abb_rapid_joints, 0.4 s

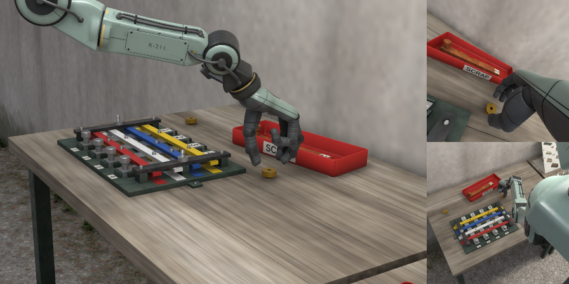R joints 34 36 42 16 -44 -28, 698 -349 37, 0 0 -100, 97 -26 0, 41, tips 20 26 148, 31 86 150, 8 87 150, -13 49 80. Torso joints 824. Base. Camera -262 -1365 501, 59 75 -30, 78 -62 1
MoveAbsJ [34.2,36.2,42.3,16.5,-44.3,-27.6], vmax, fine, tool0;
g_MoveTo 41.4;
Set_thumb [19.7,26.1,148.2];
Set_index [30.8,86.4,150.0];
Set_middle [8.4,86.6,149.6];
Set_ring [-13.4,48.8,79.6];
Set_torso [823.6];
Set_base [0.0,0.0,0.0];

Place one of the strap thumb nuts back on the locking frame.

MoveAbsJ [34.2,34.7,49.2,15.2,-49.6,-25.6], vmax, fine, tool0;
g_MoveTo 41.6;
Set_thumb [19.8,25.8,148.2];
Set_middle [8.3,86.7,149.6];
Set_ring [-13.3,48.8,79.7];
Set_torso [799.1];
Set_base [-0.1,0.0,0.0];
